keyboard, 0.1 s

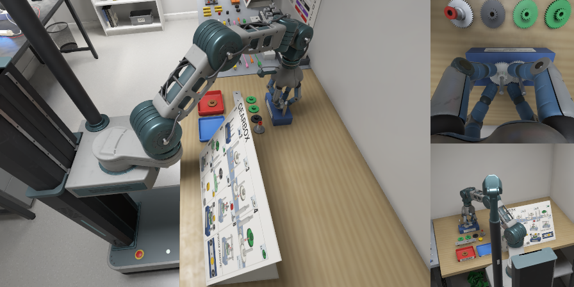R 227 623 677, 0 100 0, 64 0 77, 31, tips 0 -25 157, 25 0 157, 0 25 157, -25 0 157. Base. Camera 1553, -4 80 60, 100 5 0

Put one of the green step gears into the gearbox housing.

> r11
